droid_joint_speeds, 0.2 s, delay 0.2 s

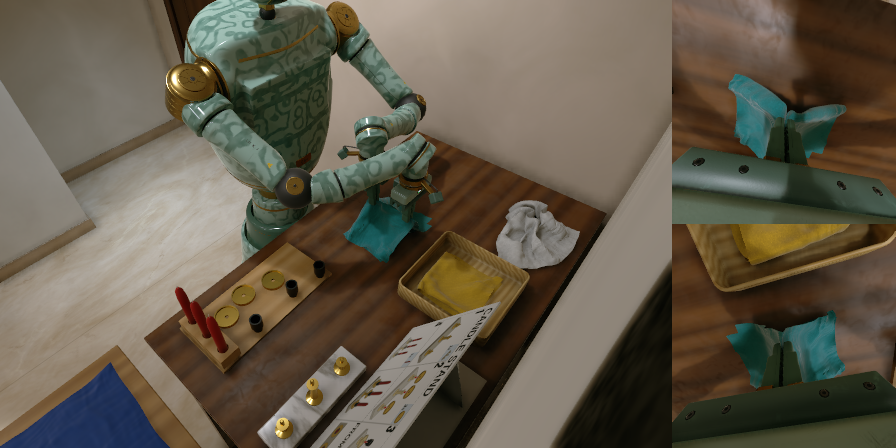R joints 65 -4 -65 70 93 -124 -74, 488 53 99, -1 2 -100, -1 -100 -2, 2. L joints 53 19 -68 115 101 -140 134, 378 47 98, 9 1 -100, -1 100 1, 2. Torso joints 314. Base. Camera 897 -651 897, -48 50 -72, 74 67 -2

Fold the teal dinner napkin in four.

[0.01, -0.01, 0.00, -0.01, 0.00, 0.00, 0.00, 0.97, 0.00, 0.00, 0.00, 0.01, 0.01, 0.00, 0.01, 0.98, -0.001, 0.000, 0.000, 0.00]
